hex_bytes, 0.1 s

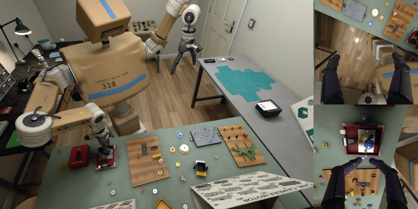R -288 783 430, 0 100 0, -19 0 98, 17, tips 0 -17 146, 0 16 147. L 137 410 673, 0 100 0, -81 0 -58, 126, tips 0 75 146, 0 -74 147. Base. Camera 888, -1 71 70, 100 1 0

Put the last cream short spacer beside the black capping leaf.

80C801801800800800DD88008008008008008007F98127FB80080080000080080080080080080080F817804
